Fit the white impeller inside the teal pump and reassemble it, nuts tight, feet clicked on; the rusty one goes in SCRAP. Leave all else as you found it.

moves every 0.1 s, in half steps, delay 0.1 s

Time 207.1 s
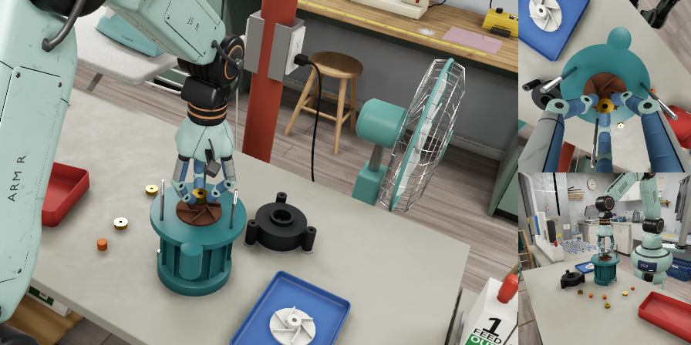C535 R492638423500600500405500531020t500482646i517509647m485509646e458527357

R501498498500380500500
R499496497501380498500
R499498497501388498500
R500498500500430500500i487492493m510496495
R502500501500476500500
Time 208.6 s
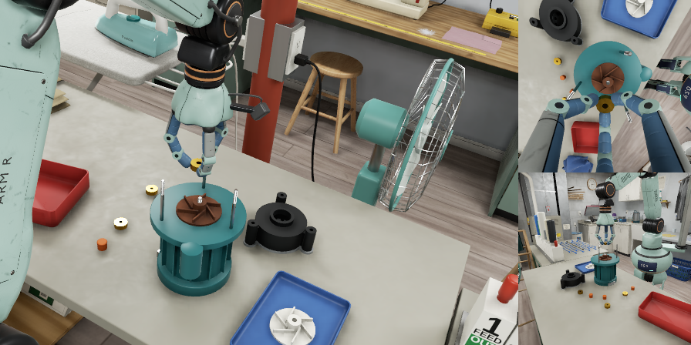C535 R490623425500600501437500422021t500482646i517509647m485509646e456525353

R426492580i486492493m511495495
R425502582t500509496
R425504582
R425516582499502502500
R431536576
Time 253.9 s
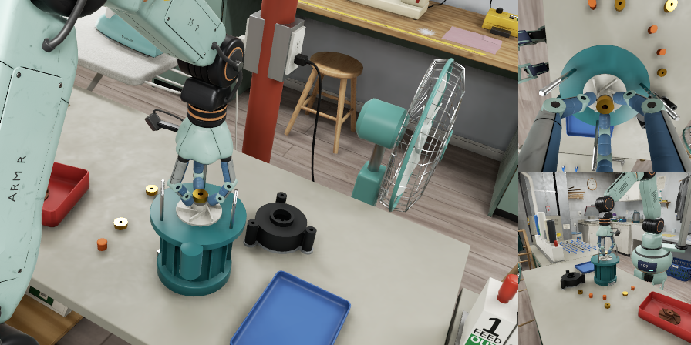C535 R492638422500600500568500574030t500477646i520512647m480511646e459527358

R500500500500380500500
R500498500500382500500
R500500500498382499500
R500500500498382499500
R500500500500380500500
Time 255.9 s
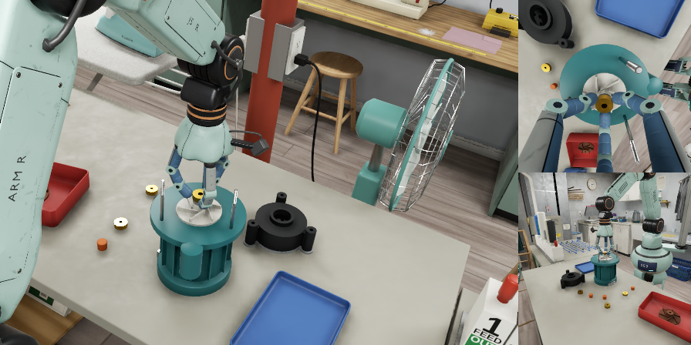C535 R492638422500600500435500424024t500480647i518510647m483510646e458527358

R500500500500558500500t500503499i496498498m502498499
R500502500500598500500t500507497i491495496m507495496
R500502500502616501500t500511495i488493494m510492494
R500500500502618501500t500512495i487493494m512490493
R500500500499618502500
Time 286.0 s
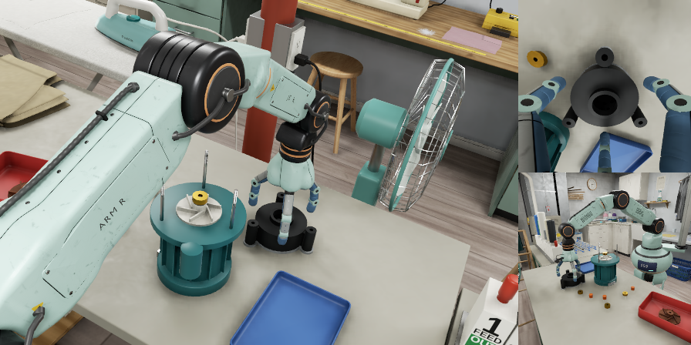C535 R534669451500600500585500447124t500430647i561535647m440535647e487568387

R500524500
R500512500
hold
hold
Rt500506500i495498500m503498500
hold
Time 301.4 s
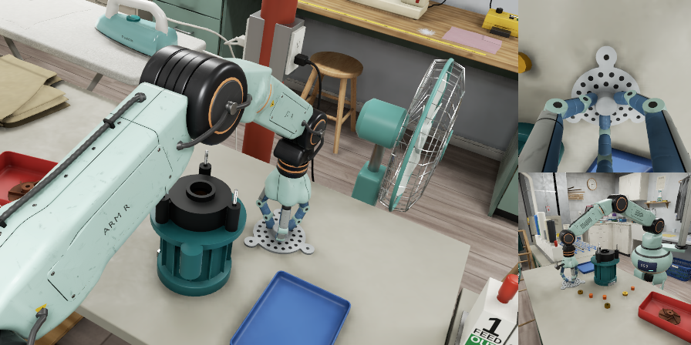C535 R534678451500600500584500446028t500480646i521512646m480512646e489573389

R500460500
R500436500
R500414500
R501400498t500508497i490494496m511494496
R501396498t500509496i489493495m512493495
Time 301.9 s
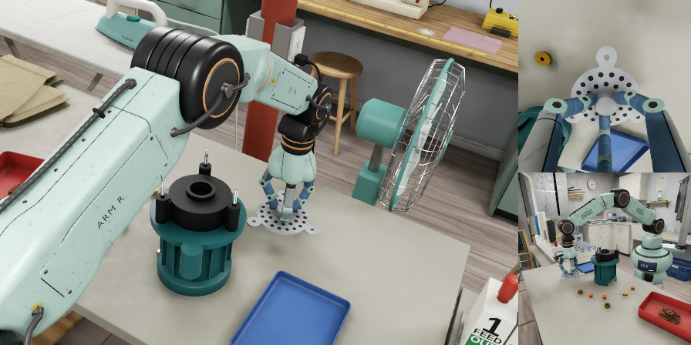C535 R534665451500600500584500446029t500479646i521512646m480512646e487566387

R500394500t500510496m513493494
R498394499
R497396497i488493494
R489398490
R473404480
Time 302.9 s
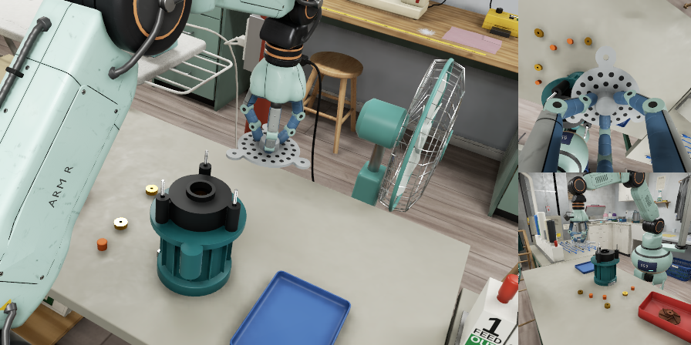C535 R517618440500600500584500446028t500480646i521511646m481512646e472539370

R415500441
R419500442
R424500446
R442504459
R468510476
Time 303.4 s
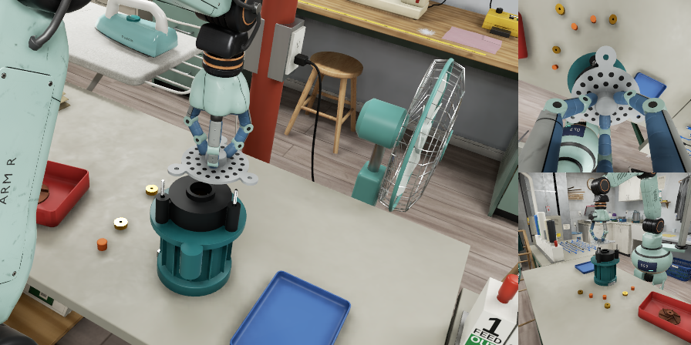C535 R495619424501600500584499446028t500480646i521511646m481512646e457525353

R486510491
R496504499
R498500499
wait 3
R499502502
R497504501500498500500
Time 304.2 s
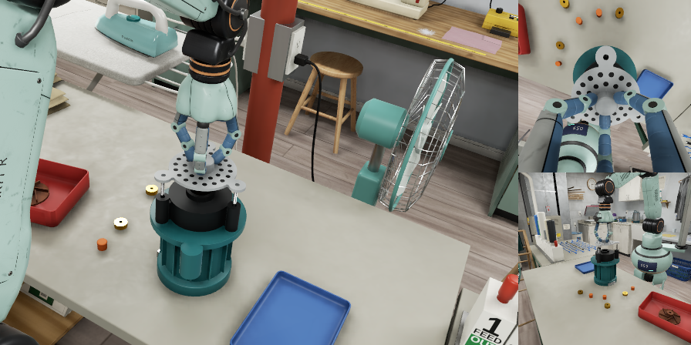C535 R492620422500600500584500446028t500480646i521511646m481512646e455524351

R497506501
R500508500
R500508500
R500510500
R500510500
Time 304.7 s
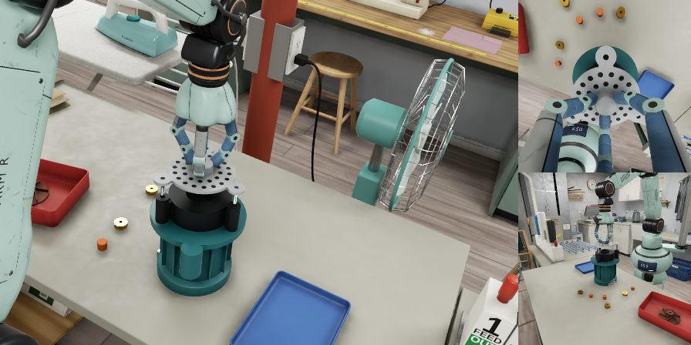C535 R492622423500600500585500447028t500480646i521511646m481512646e456524351

R500508500
hold
hold
hold
R500510500
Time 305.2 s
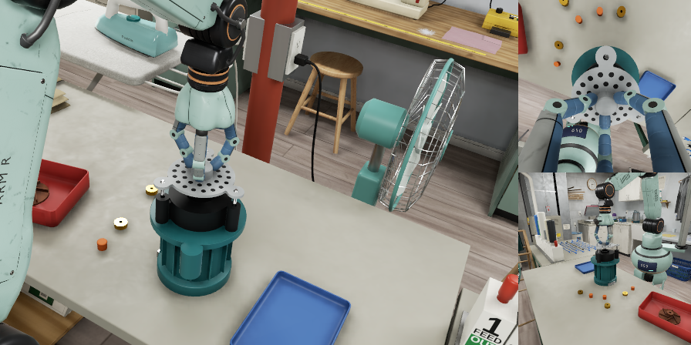C535 R492624423500600500585500447028t500480646i521511646m481512646e456524352

R500522500
R500526500
R500524500
R500514500
Rt500509496i488494495m512492494
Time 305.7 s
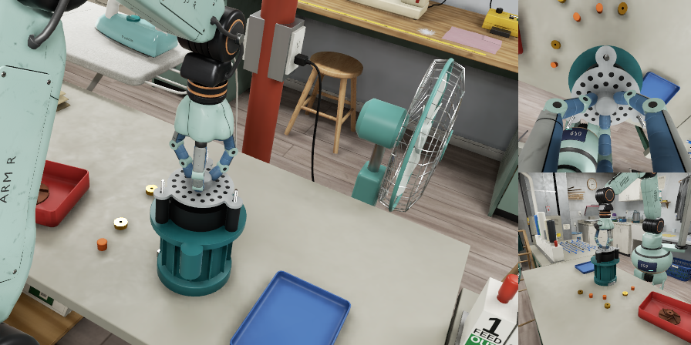C535 R492629423500600500585500447028t500480646i521511646m481512646e457525354

hold
hold
R500502500
R500506500
R500508500
R500508500
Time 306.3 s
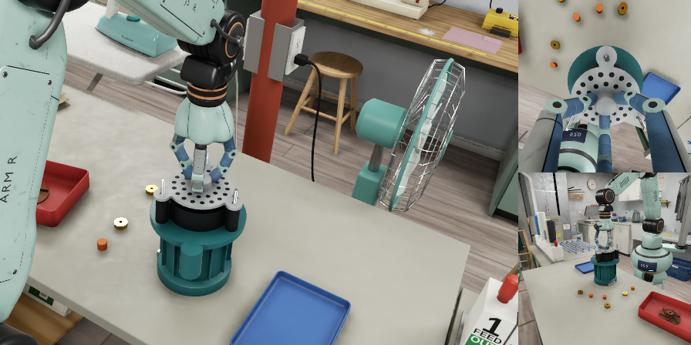C535 R492630423500600500585500447028t500480646i520512646m480511646e457525354

R500500500
hold
hold
hold
hold
hold
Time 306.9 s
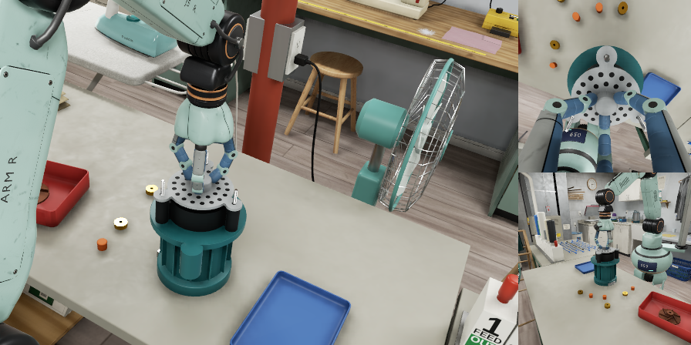C535 R492630423500600500585500447028t500480646i520512646m480511646e457526354

Rt500507497i490495496m510494495
Rt500503499i496498499m504498499
Rt500499500i501500500m499500500
R500500500t500497500i503501500m498501500
Ri502501500m498501500
hold
Rt500498500i499500500
Rt500498500i499500500
R500498500t500498500
R500488500500494500500i500501500m499501500
R500476500500486500500
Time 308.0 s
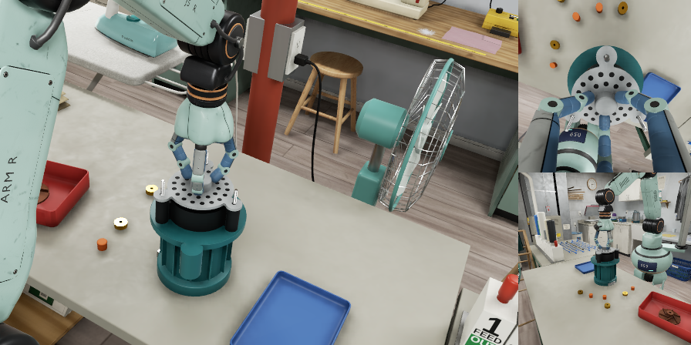C535 R492630423500600500585500448035t500474646i522513646m478513646e457526354

R495460507500470500500
R488450521500456500500t500499500
R472464550500444500500
R458486577500438500500
R451498591500436500500
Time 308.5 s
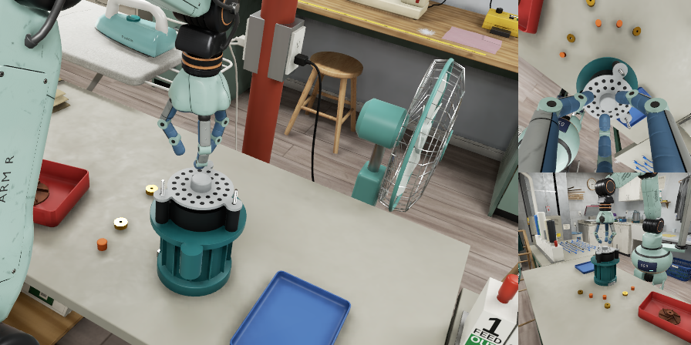C535 R488620430500600500599500483037t500473646i523514646m477514646e456525354

R449500592500436500500
R450508588500436500500
R454516583502436501500
R458530578502434501500
R463542570502436501500
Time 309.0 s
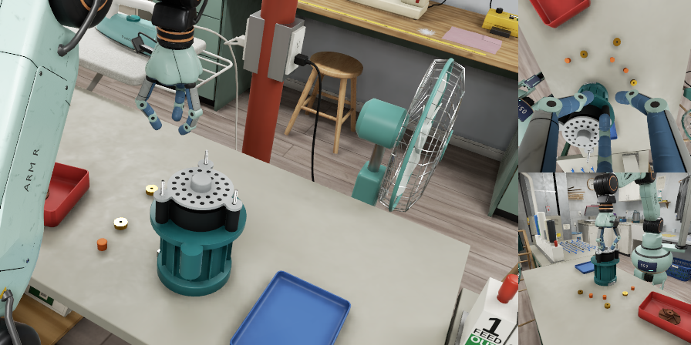C535 R475622454500600500591500543037t500473646i523514646m477514646e455535371

R469558559502436501500
R471568551502436501500
R476582545500434500500
R480592538500436500500
R482598534502436501500
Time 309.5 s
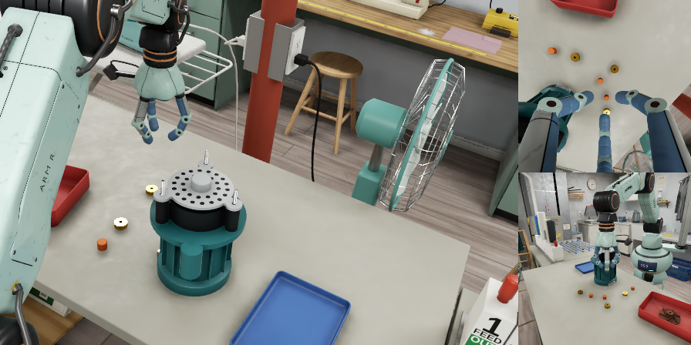C535 R467641469500600499550501587037t500473646i523514646m477514646e454549386

R482598532503436499500
R485592524503440499500
R490584518500446500500
R497560509500462500500
R499540502502476501500
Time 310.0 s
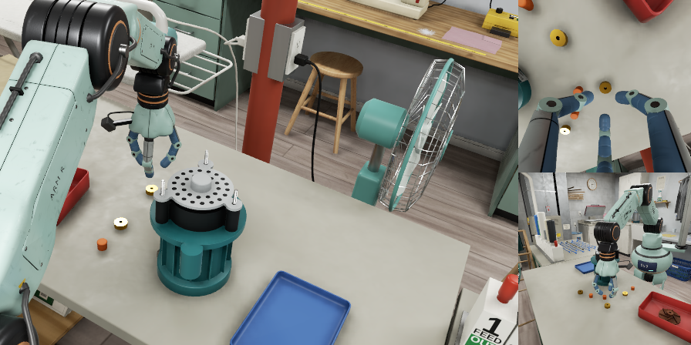C535 R464664475500600499501501600037t500473646i523514646m477514646e453565397

R500518500502488501500
R500506500
hold
hold
R500508500t500502500i499499500m501499500
R500520500i497498499m504498499
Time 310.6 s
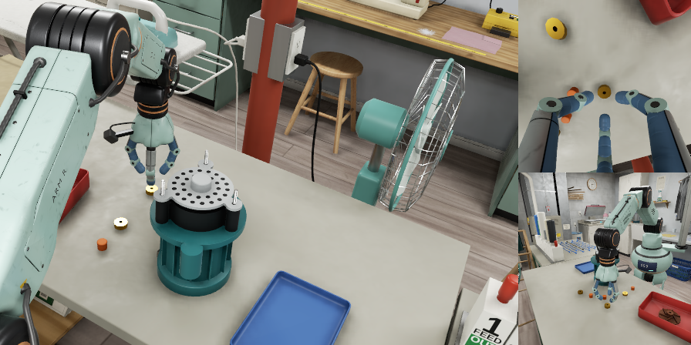C535 R463669476500600500490500599037t500473646i523514646m477514646e454567398

R500536500t500499500i501500500m499500500
R502546501t500503499i496497499m505497499
R502540501t500500501i501500500m499500500
R499526502t500504499i496497499m505497499
R500514500t500499501i502501501m498501501
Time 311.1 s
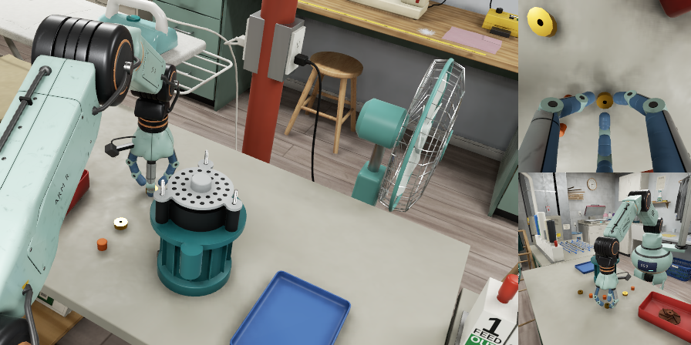C535 R464678476500600500490500599031t500475646i520512645m480512646e454572401

R500504500
hold
hold
Rt500506500i496498500m504498500
hold
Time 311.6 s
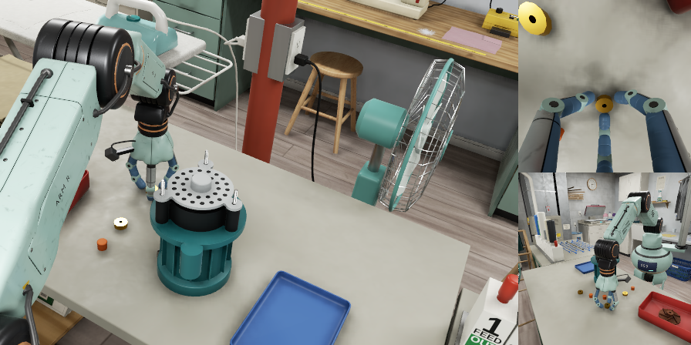C535 R464680476500600500490500599034t500475647i522512646m479512647e454573401

Rt500506500i496498500m504498500
Rt500506500i496498500m504498500
Rt500506500i496498500m504498500
Rt500502499i498499499m502499499
Rt500504497i494496497m506496497
Rt500508495i490494494m510493494
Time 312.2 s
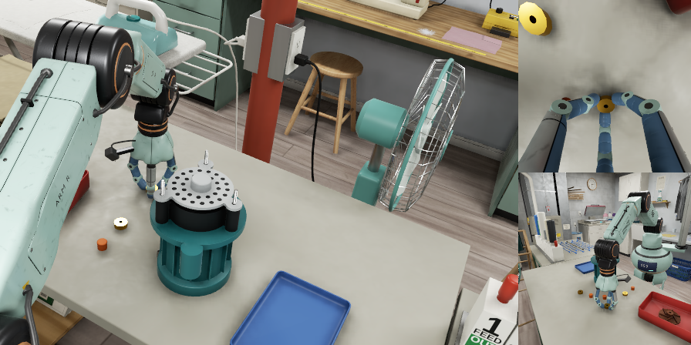C535 R464680476500600500490500599022t500483648i517511647m483511647e454573401

R500494500500496500500t500509495i489493494m511493494
R500484500500488500500t500508496i490494495
R500464500500474500500
R501440498500456500500
R504420495501444498500
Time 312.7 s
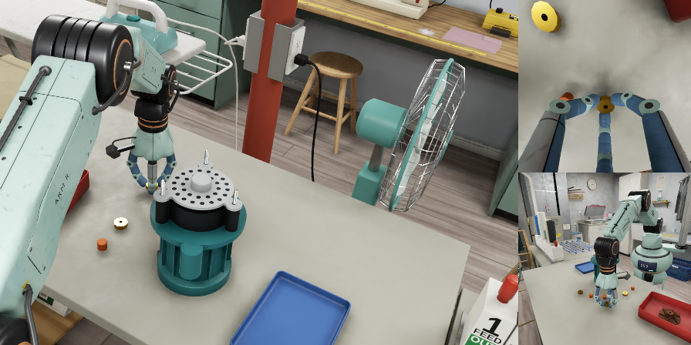C535 R464676476500600500480500598020t500483646i517509646m484510646e454571400

R507412492501436498500
R511410487498432499500
R515410482498432499500
R519410477500430500500
R520412473500430500500
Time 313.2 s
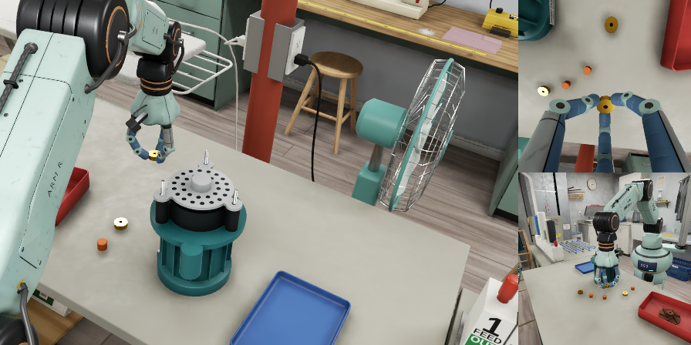C535 R466653473500600500429500570020t500483646i517509646m484510646e454558393

R522414474498432499500
R523414472499432497500
R526422469499430497500
R530434462498430499500
R537448456500432500500
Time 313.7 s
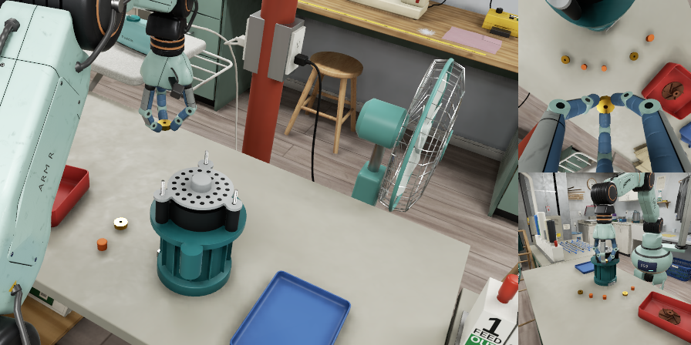C535 R472630465500600500401500512020t500483646i517509646m484510646e455545382

R544460447500432500500t500508497i490496495
R551474439498430499500
R555488432498430499500
R555496432499434497500
R554500436499438497500
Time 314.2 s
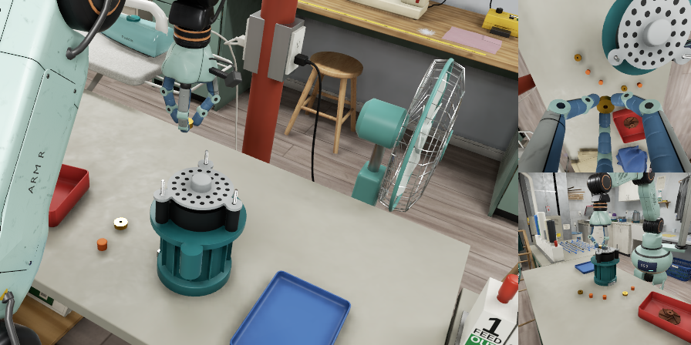C535 R482620452500600500410500456020t500483646i516510646m483510646e458535370

R541504451498450499500
R523510472500466500500
R508510490500480500500
hold
R500502500
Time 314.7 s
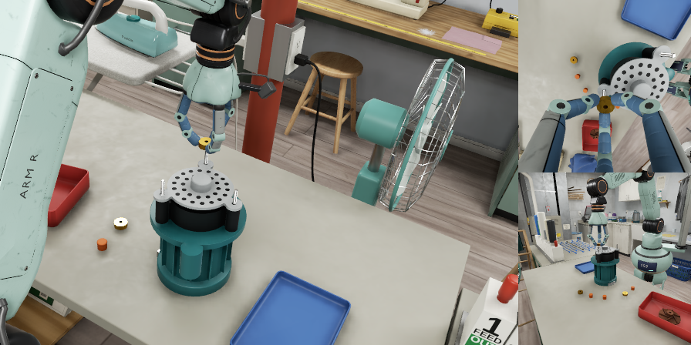C535 R493622439500600500440500420020t500483646i516510646m483510646e460531363

hold
hold
R501500503
hold
R503504503
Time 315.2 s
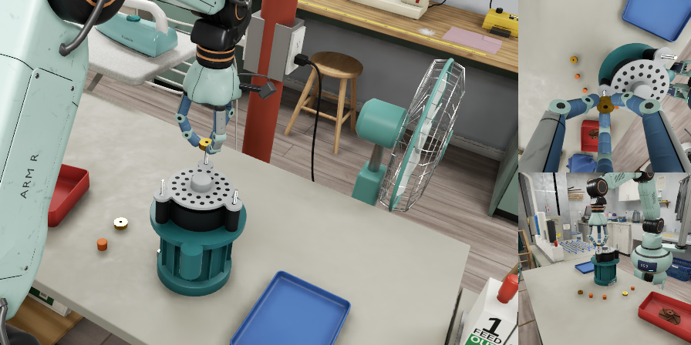C535 R493622439500600500440500420020t500483646i516510646m483510646e460531364

R501506503
R500508500
R500508500
R500508500
R500510500
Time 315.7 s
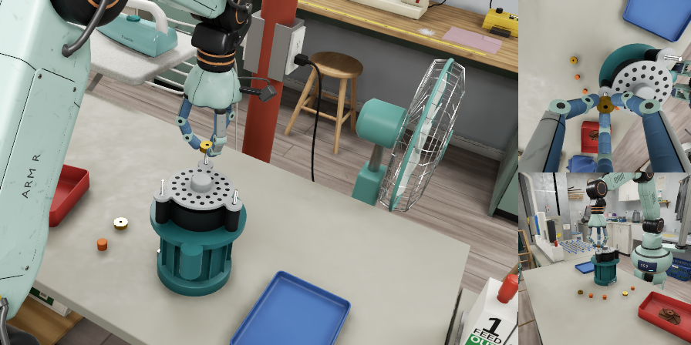C535 R493624440500600500440500420020t500483646i516510646m483510646e460532364

R500510500
R500510500
R500510500
R500510500
R500510500i491495496m512493494
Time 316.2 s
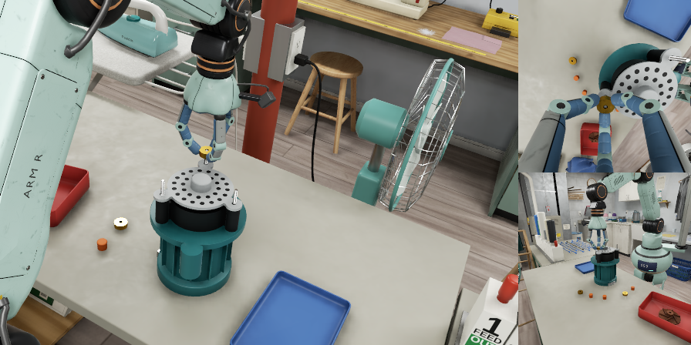C535 R493627440500600500440500420020t500483646i516510646m483510646e460532365

R500510500
R500510500
R500510500
R500508500
R500510500
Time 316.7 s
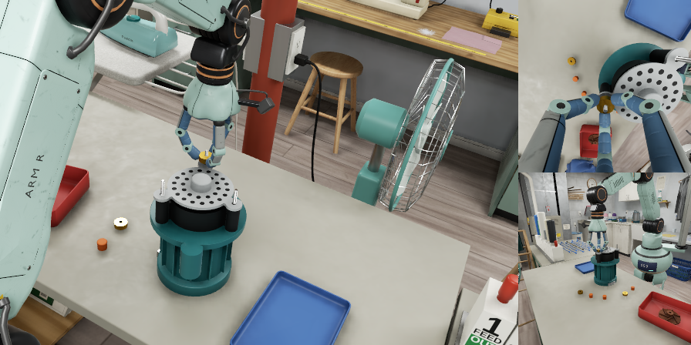C535 R493629440500600500440500420020t500483646i516510646m484510646e461533366

R500508500
R500498500
hold
hold
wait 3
R500500500500522500500t500509496i489495495m513493493
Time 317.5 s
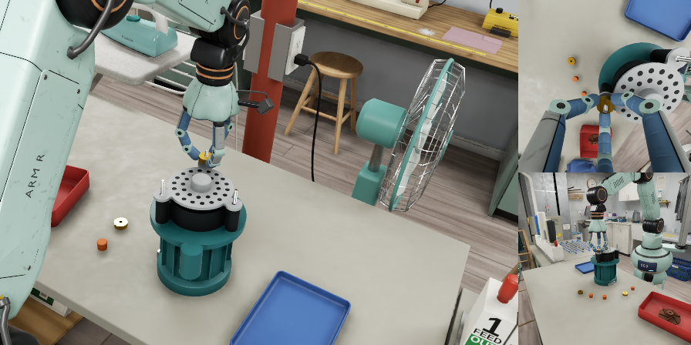C535 R493630440500600500440500420020t500483646i517509646m484510646e461533366

R500500500500548500500t500510496i488495495m514492493
R500500500500578500500i487495494
R500500500500602500500
R500500500500614500500m513491492
R500500500499616502500t500510495
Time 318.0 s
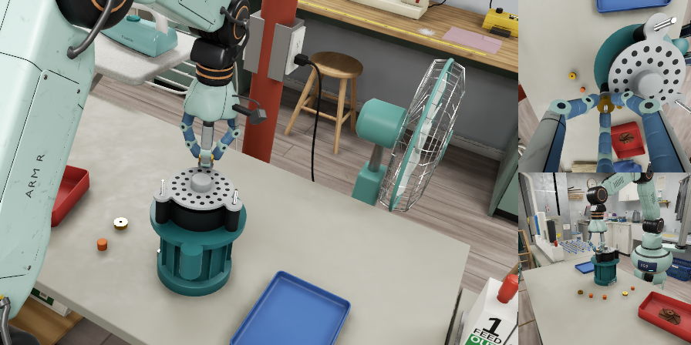C535 R493630440500600500407500462020t500483647i517509646m484510646e461533366

R500500500501618503500
R499500502502618501500
R499500502500616500500
R499500502500616500500i486496494m512491493
R499500502500618500500
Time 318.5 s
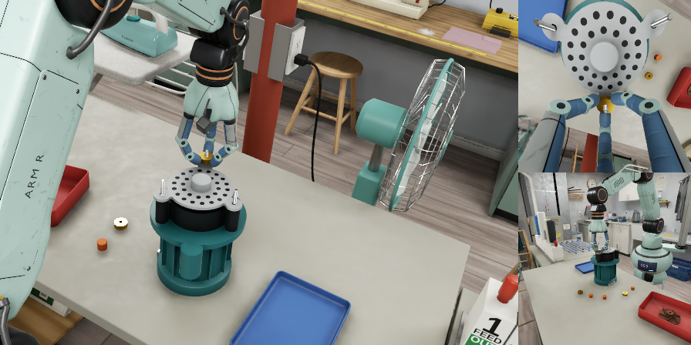C535 R493630439500600500424500565020t500483646i517509646m485510646e461533366

R501500503502618501500
R501500503502618501500
R501500503502618501500
R503500503501616503500
R503500503502616501500
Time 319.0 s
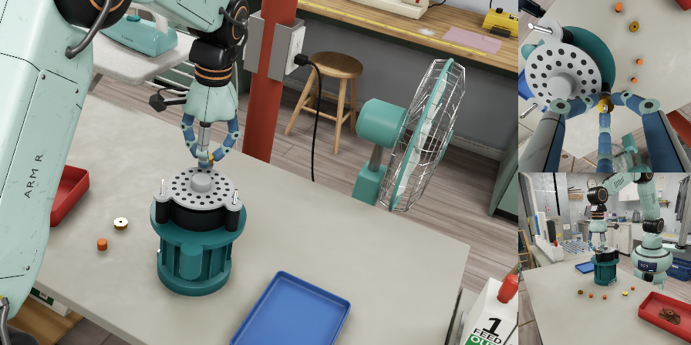C535 R493630439500600500512500599020t500483647i517509646m484509646e461533366

R503500503500618500500i486498494
R503500503500616500500
R503500503502618501500
R504500501502616501500
R504500501500616500500
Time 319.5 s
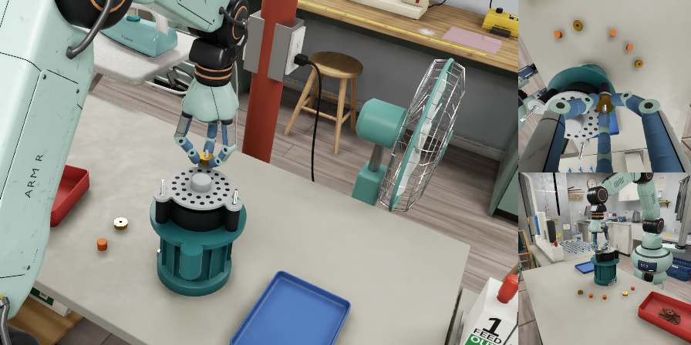C535 R493630440500600500597500526020t500482647i516509645m483508646e461533366

R504500501500616500500
R504500499500618500500
R504500499502618501500i488496495m514493493
R503500499500616500500
R503500499500616500500
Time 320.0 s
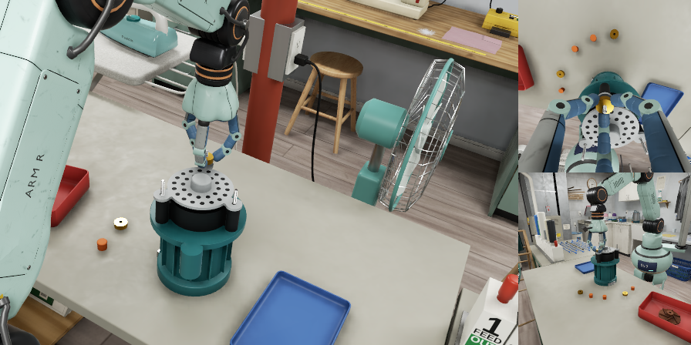C535 R493630440500600500567500426020t500483646i515509645m483509646e461533366

R503502499500616500500
R503500499500610500500
R503500499500568500500
hold
R500500500500504500500
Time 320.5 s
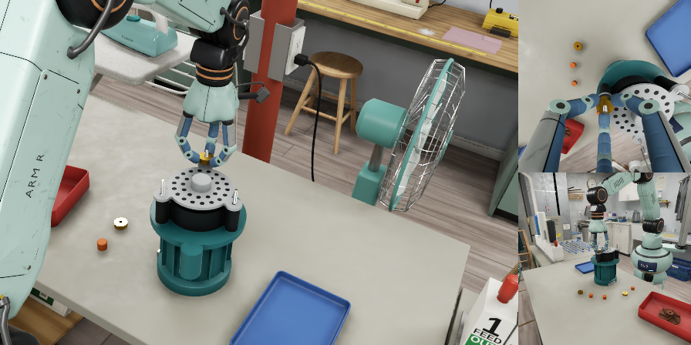C535 R493630440500600500482500402020t500483646i515510646m483509646e461533366

hold
Rt500509496i491496496m512494494
R501500498500496500500t500507497i493497497m509495496
R501500498500486500500t500502499i497499499m503498499
R499502497500470500500t500499500i501501500m499501500
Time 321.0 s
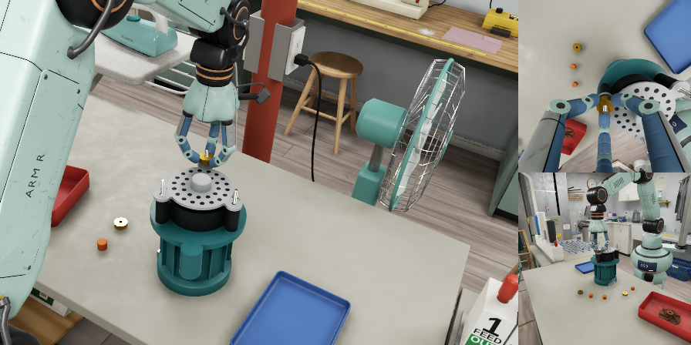C535 R493630440500600500478500402020t500483646i516510646m483509646e461533366

R499502497500434500500t500497500i503502500m498502500
R498500499500400500500m498502500
R498500499501384498500i502501500
R498500499501382498500t500498500m501500500
R498500499498382499500m501500500
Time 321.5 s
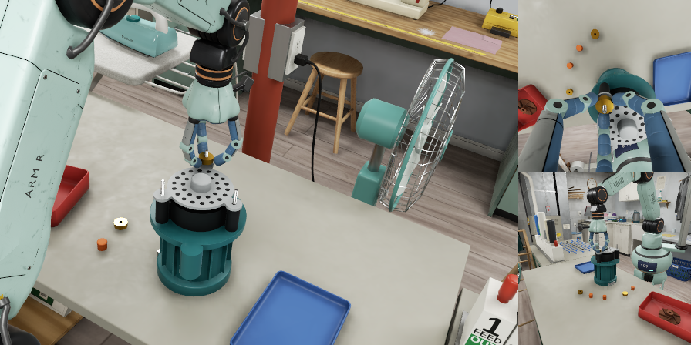C535 R493630440500600500536500407027t500479647i518512646m480511646e461533366

R500498500498382499500
R500500500500380500500t500499500i501500501
R500500500500382500500m499501501
R500500500500380500500
R500500500501382498500
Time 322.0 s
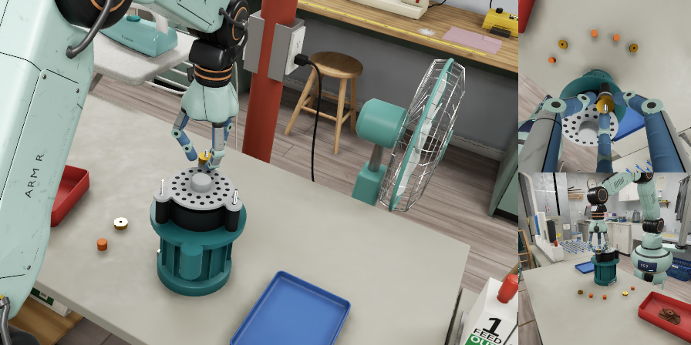C535 R493630439500600500600500502029t500477647i519512647m481511646e461533366

R500500500501382498500
R500498500500382500500
R502500501498382499500
R502500501498382499500
R500500500500382500500
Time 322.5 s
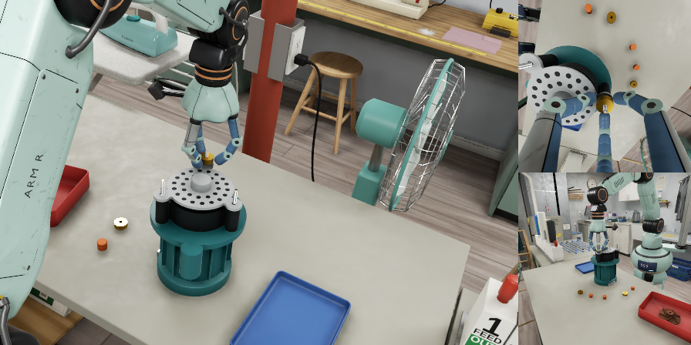C535 R493630439500600500544500590030t500477647i520512647m480512647e461533366

R498500499500380500500
R500500500501380498500
R500500500501380498500
R500500500499382497500
R500500500499382497500
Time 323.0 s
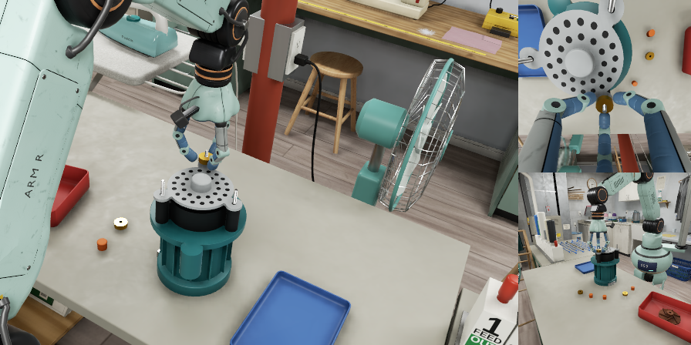C535 R493630439500600500439500579030t500477647i520512647m480512647e461533366

R500500500500382500500
R500500500500382500500
R500500500500380500500
R500500500499382497500
R500498500499382497500
